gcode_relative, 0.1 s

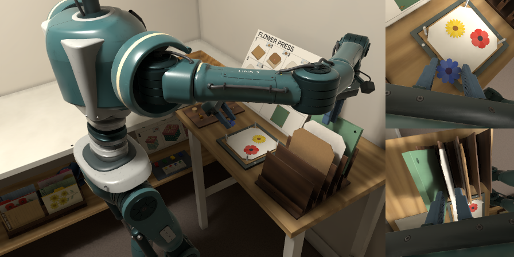R 491 -383 215, -22 1 -98, -97 10 22, 20. L 415 -45 73, 29 -54 -79, -88 -48 1, 43. Base. Camera -261 -784 793, 45 66 -60, 78 -61 -9

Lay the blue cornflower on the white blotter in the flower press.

T2 G91 G1 X0.0 Y-14.7 Z-0.5 A-0.2 B-0.1 C-1.2 S40.3
